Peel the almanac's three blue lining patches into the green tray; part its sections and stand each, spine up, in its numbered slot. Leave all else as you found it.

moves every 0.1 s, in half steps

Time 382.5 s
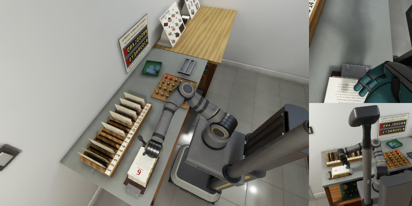C554 R478701312443581489567554551022t512522605i517556605m504557605e528642368

R365510477487460459500e433560410
R387516481490464465500
R414518483491472471500
R449518486495480480500
R475516490497488488500
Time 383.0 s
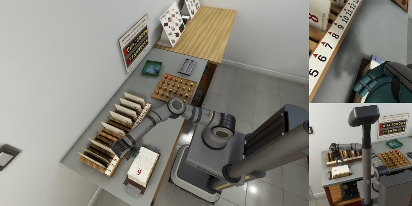C554 R457704308469591473566542563022t512522605i517556605m504557605e517652351

R500512491
R517506490
R533500486
R542498482
R548498480
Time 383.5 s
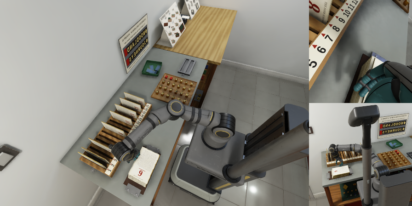C554 R460706305471591472565540564022t512522605i517556605m504557605e517652351

R548498480
R540490486497500504500m500500501
R535480490493502508500
R552468493483508519500
R577462490473516533500e550472596
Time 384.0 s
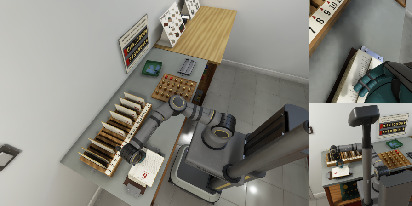C554 R468704302467589469564545562022t512522605i517556605m504557606e520649357

R604464486467520542500e567472614
R619472481464522546500e577476612
R626482476462522547500e578482598
R623490475463520544500e573488580
R607496474467516538500
